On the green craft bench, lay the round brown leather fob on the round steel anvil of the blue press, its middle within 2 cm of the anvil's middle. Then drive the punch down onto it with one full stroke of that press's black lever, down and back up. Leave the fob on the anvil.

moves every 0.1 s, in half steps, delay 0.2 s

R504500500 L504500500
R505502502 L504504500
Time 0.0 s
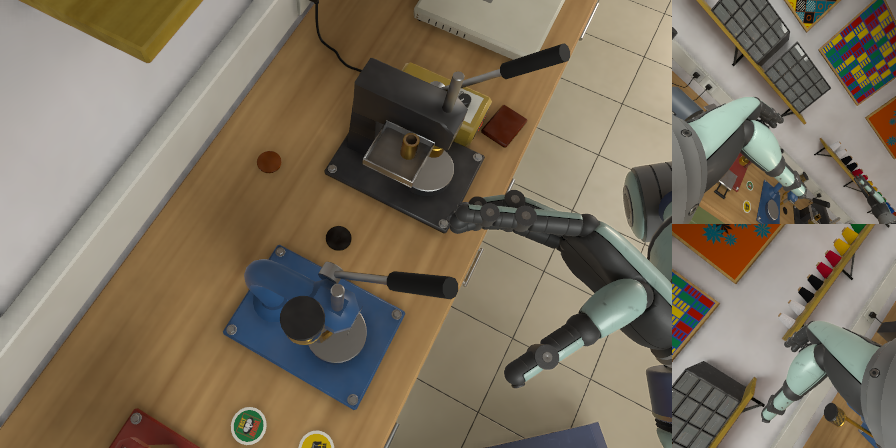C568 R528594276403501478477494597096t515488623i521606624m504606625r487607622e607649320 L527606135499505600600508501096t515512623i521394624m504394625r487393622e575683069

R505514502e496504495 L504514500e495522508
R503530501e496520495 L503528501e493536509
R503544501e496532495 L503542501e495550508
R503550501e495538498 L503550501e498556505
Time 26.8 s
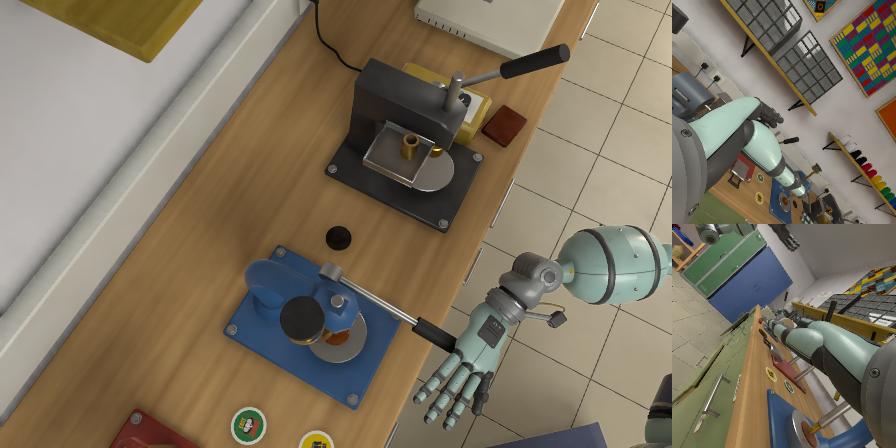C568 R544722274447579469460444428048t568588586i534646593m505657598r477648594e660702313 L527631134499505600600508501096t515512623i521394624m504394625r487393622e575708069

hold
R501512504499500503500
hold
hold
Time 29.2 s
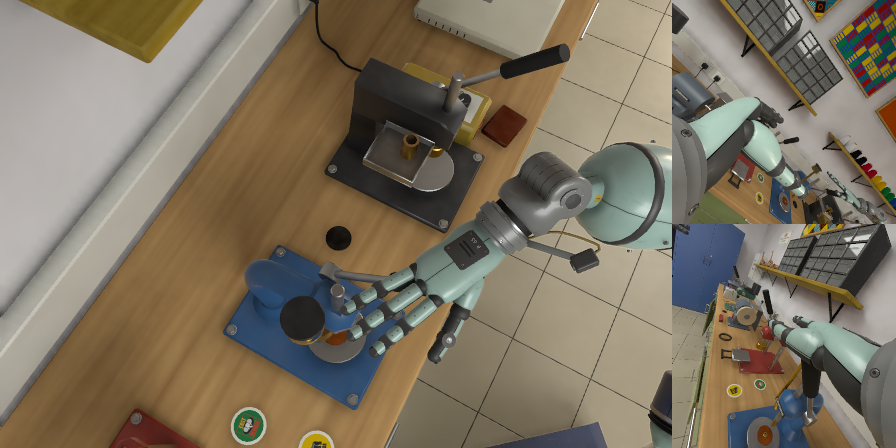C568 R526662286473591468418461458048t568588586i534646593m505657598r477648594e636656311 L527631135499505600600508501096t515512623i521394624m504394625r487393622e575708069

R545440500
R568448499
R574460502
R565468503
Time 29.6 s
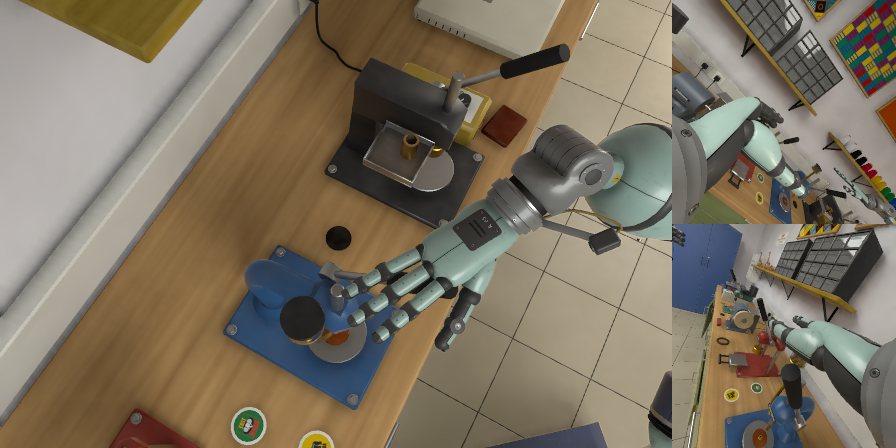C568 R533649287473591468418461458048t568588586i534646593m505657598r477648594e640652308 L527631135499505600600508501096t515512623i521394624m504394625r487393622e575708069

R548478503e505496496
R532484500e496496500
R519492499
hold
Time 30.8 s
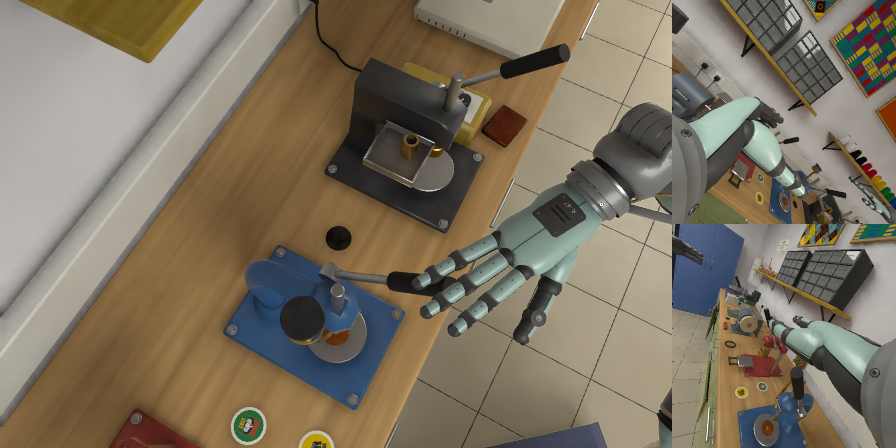C568 R545644287473591468418461458048t568588586i534646593m505657598r477648594e647654306 L527631135499505600600508501096t515512623i521394624m504394625r487393622e575708069

hold
hold
hold
hold
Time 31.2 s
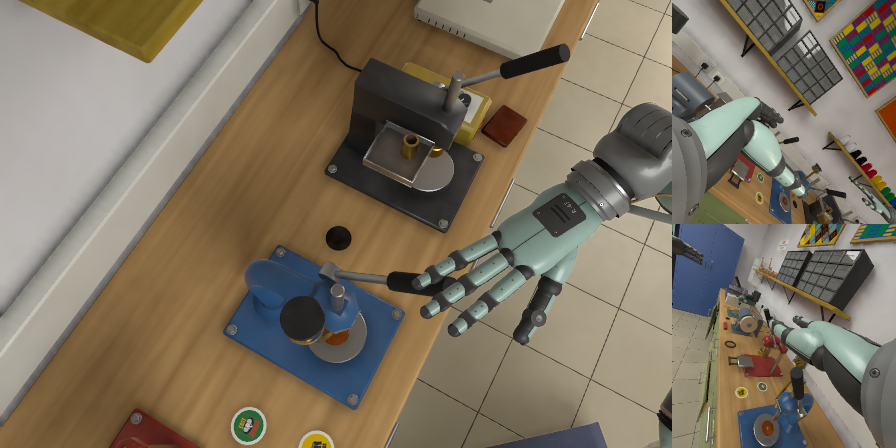C568 R545644287473591468418461458048t568588586i534646593m505657598r477648594e647654306 L527631135499505600600508501096t515512623i521394624m504394625r487393622e575708069

done
